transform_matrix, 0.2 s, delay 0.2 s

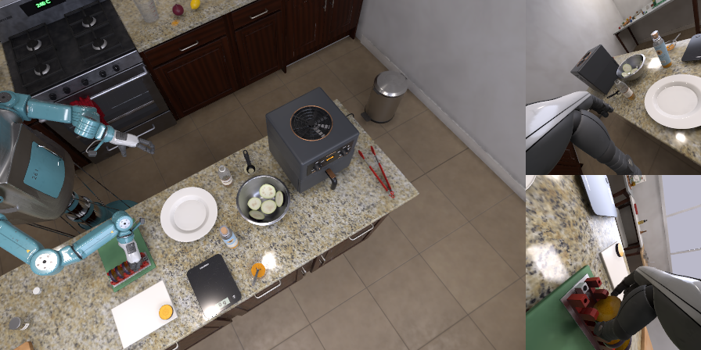R 454 -412 63, -45 -21 -87, 43 -90 0, 34, tips 16 13 125, 15 80 126, 6 43 71. L 561 -15 299, 0 0 -100, -100 0 0, 96, tips 15 12 123, 21 -106 124, 4 -106 125. Base. Camera 1086 -737 1418, -2 43 -90, 99 -12 -8
right matrix: 0.783 0.427 -0.452 0.454 0.369 -0.904 -0.214 -0.412 -0.500 0.001 -0.866 0.063; gripper: 0.034; thumb: 0.016 0.013 0.125; index: 0.015 0.080 0.126; middle: 0.006 0.043 0.071
left matrix: 0.001 -1.000 0.000 0.561 -1.000 -0.001 0.000 -0.015 0.000 0.000 -1.000 0.299; gripper: 0.096; thumb: 0.015 0.012 0.123; index: 0.021 -0.106 0.124; middle: 0.004 -0.106 0.125
base: 0.000 0.000 0.000

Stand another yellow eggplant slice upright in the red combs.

right matrix: 0.784 0.427 -0.450 0.454 0.370 -0.904 -0.215 -0.412 -0.499 0.002 -0.867 0.055; gripper: 0.032; thumb: 0.016 0.014 0.125; index: 0.015 0.079 0.126
left matrix: 0.001 -1.000 0.000 0.562 -1.000 -0.001 0.000 -0.015 0.000 0.000 -1.000 0.299
